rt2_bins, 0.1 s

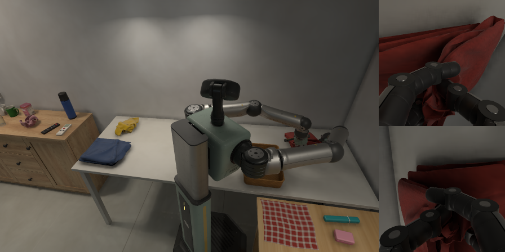R 807 -174 108, 43 49 -76, -43 -62 -65, 2, tips 0 2 142, 23 -7 141, 0 21 147, -23 15 145. L 690 -89 116, 57 26 -78, 44 71 56, 2, tips 0 3 143, 23 9 141, 0 -18 148, -23 -6 145. Base. Camera -490 -683 1108, 40 71 -58, 84 -54 -7

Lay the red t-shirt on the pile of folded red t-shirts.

0 126 124 123 129 129 128 254 128 128 128 128 128 128 128 128 128 128 128 128 126 125 123 127 129 128 255 128 128 128 128 128 128 128 128 128 128 128 128 128 128 128
